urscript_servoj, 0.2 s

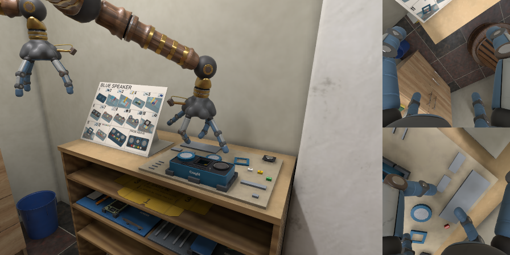R joints -33 94 115 92 95 70 143, 741 -273 71, 7 15 -99, 92 -39 1, 57, tips 0 -38 170, 146 0 158, 0 39 169, -146 0 157. L joints 61 99 -91 116 -83 85 -35, 609 297 262, 0 0 -100, 0 -100 0, 195, tips 0 110 179, 110 0 179, 0 -110 179, -110 0 179. Torso joints 412. Camera -52 -509 373, 91 29 -29, 30 -95 1
servoj([-0.5772, 1.6485, 2.0133, 1.5975, 1.6510, 1.2179, 2.4949]) # right
rq_move(180) # right
set_thumb([0.000, -0.038, 0.170]) # right
set_index([0.146, 0.000, 0.158]) # right
set_middle([0.000, 0.039, 0.169]) # right
set_ring([-0.146, 0.000, 0.157]) # right
servoj([1.0617, 1.7202, -1.5878, 2.0239, -1.4472, 1.4898, -0.6141]) # left
rq_move(0) # left
set_thumb([0.000, 0.110, 0.179]) # left
set_index([0.110, 0.000, 0.179]) # left
set_middle([0.000, -0.110, 0.179]) # left
set_ring([-0.110, 0.000, 0.179]) # left
set_torso([0.412])

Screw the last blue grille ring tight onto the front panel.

servoj([-0.5484, 1.6278, 1.9998, 1.5508, 1.6007, 1.2565, 2.2053]) # right
set_thumb([0.000, -0.038, 0.169]) # right
set_index([0.145, 0.000, 0.158]) # right
set_middle([0.001, 0.039, 0.169]) # right
